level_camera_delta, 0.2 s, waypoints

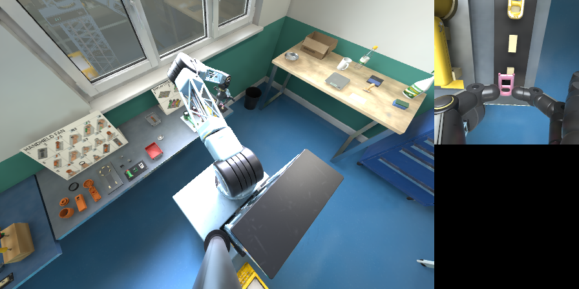R 48 971 923, 0 100 1, 74 -1 68, 18, tips 0 -23 158, 30 114 166, 0 18 160, -30 116 164. Camera 1024, 0 88 48, 100 0 0

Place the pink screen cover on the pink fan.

R465469481500501499497t500501500i500505496m500498499r500500500
